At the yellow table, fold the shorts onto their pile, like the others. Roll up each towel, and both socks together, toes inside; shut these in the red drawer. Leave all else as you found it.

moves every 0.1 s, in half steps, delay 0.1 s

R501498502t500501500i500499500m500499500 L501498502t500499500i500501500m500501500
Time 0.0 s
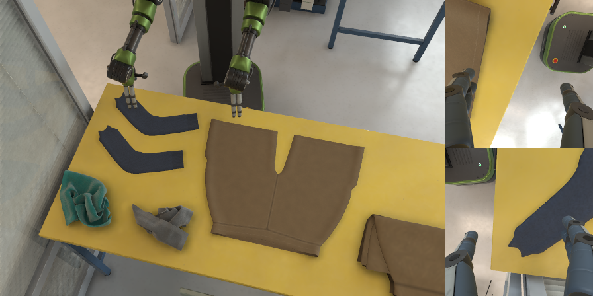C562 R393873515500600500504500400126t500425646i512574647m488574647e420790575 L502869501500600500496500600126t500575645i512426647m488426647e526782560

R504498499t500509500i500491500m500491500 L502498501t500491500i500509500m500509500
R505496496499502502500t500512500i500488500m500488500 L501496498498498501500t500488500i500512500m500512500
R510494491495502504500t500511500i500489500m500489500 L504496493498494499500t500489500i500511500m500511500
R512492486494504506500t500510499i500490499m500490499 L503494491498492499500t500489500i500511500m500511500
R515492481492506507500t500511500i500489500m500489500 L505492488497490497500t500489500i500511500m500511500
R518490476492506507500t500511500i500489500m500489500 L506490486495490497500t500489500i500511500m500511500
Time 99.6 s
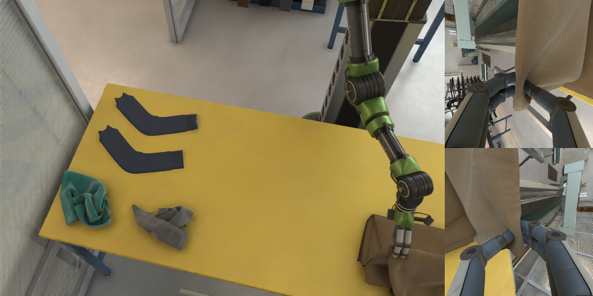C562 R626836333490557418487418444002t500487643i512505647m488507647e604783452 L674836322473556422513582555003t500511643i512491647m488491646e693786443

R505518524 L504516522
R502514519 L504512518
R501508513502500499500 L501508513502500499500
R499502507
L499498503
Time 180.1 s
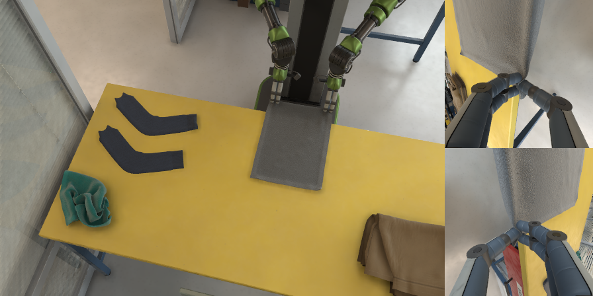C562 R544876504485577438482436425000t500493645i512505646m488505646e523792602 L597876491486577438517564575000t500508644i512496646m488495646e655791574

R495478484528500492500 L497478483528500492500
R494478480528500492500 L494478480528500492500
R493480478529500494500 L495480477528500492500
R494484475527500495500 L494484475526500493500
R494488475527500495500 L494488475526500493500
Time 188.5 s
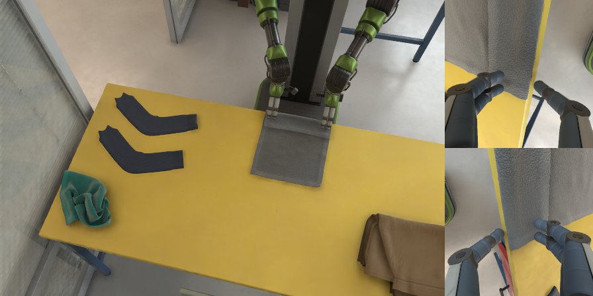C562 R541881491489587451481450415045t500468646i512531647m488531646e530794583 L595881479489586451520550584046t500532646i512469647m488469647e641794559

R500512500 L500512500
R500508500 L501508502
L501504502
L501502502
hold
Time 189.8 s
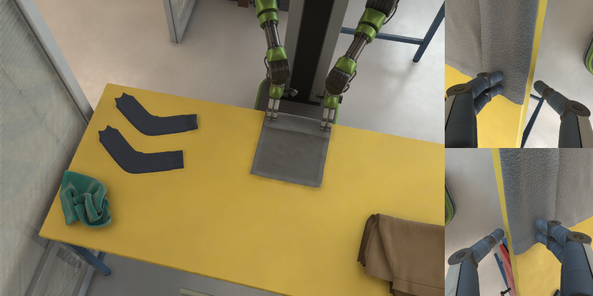C562 R541884492489586451481450416046t500468646i512532647m488532647e530794583 L595884479489586451520551584047t500532646i512468647m488468647e641794559

R504500514m500498500 L505500516497500499500
R504500514497500499500 L504500514497500499500
R504500514m500498499 L504500514
R504500514497500499500i500498500m500497499 L503500512498500501500i500502500m500502501
R503500512 L503500512
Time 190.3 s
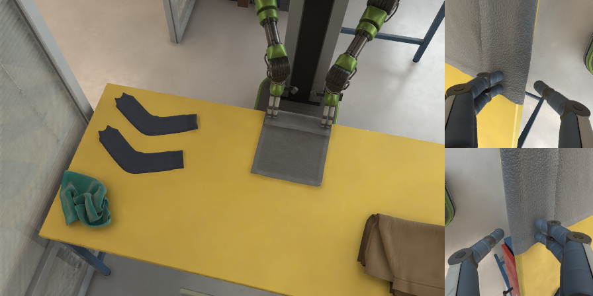C562 R542884494489586449481448417046t500468646i512532647m488531647e529794586 L595884482489585449519552583047t500532646i512468647m488468647e643794561

R503500508498500501500 Lm500502500
R500500504
Li500502499m500502499
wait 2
Li500501500
R501500502498500501500t500506500i500495500m500495500 L499500503498500501500t500495500i500505500m500506500
R504498502496500500500 L498498504496500500500i500504500m500505500
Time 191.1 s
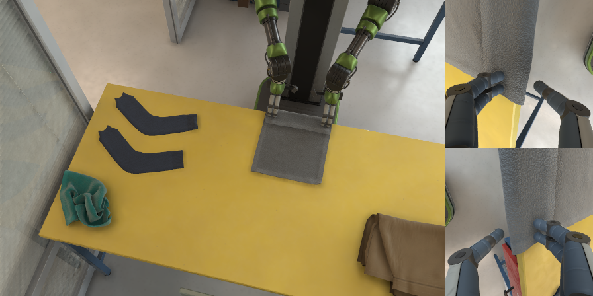C562 R542884495489585449481447417045t500468646i512531647m488531647e529794587 L596884483488585449519552583046t500532646i512470646m488469647e644794563

R506496501492500503500t500506500i500495500m500495500 L496496505489500502500t500495500i500504500m500505500
R507494503486500504500t500505500i500495500m500495500 L493494504486500504500t500495500i500504500m500505500
R508494502482502504500t500503500i500495500m500495500 L494494506482500504500t500496500i500504500m500505500
R508492502479502504500t500504499i500497499m500497499 L493494507478500507500t500497500i500504500m500504500
R509494504477500505500t500512496i500491498m500491498 L493494507475500506500t500496499i500502500m500503499
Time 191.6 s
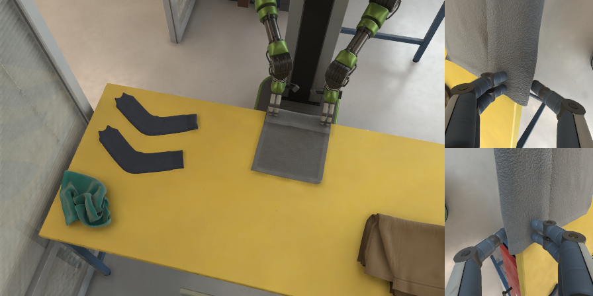C562 R543883495486580442482440422030t500477646i512524647m488524647e528794591 L594883483487580442518560578032t500524646i512475646m488476647e647794566

R507496503475500506500t500519493i500486496m500486496 L494496506475500506500t500490497i500507499m500508498
R505498504475500506500t500513495i500490497m500490497 L497498507475500506500t500484494i500511497m500512496
R503500505475500506500t500504499i500496499m500496499 L500500507476500508500t500503501i500501501m500499501
R503504508475500506500t500497502i500500501m500500501 L503504508475500509500
R504506510478500507500t500495504i500502502m500502502 L501504509478502507500
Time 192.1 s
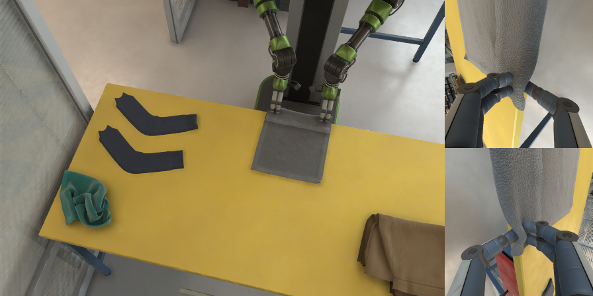C562 R544882495484570430484428432004t500492640i512514644m488514644e525793596 L594882484484569430516572568012t500513642i512483645m488484644e651793569

Rt500495503i500502502m500502502 L501504506t500504501i500497500
Lm500499500
hold
Rt500499501
Rt500502500i500498500m500498500 Lt500495500i500505500m500505500
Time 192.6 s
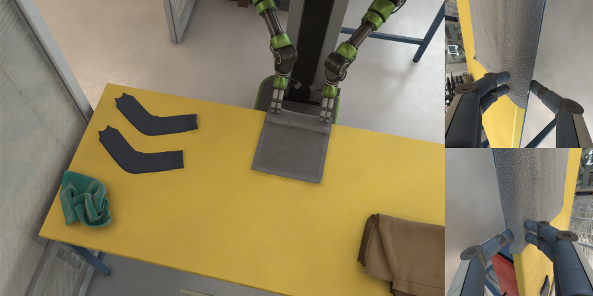C562 R544883496482562424486422439013t500486644i512516646m488516646e523792598 L594883485482562424514579560028t500523645i512478646m488478647e653792570

R501498502496500500500t500509497i500493498m500493498 L501498502496500500500
R501498502494500501500t500516492i500487495m500487495 L501498502494500501500t500495500m500505500
R501498502490500504500t500517491i500486494m500485494 L499498503492500503500t500495500i500505500m500505500
R499498503490500504500t500513493i500488495 L499498503490500504500t500495500i500505500m500505500
R499498503489500502500 L501498502489500502500t500495500i500505500m500505500
